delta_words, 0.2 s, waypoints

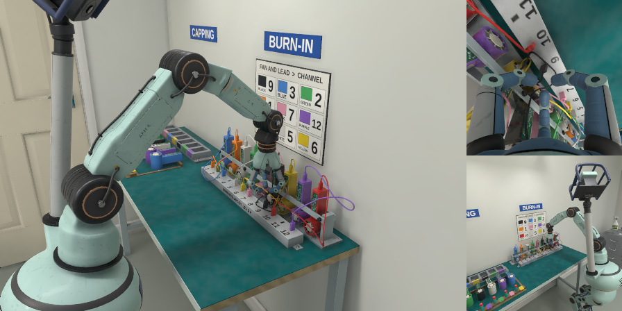R 107 579 1144, 0 100 0, -86 0 52, 25, tips 0 -20 133, 17 10 133, -18 10 133. Base. Camera 683, 0 37 93, 100 1 0

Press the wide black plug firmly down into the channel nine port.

R right 1 down 10 away 1 tipaway 0 open 1t500500500i500500500m500500500 B500500500
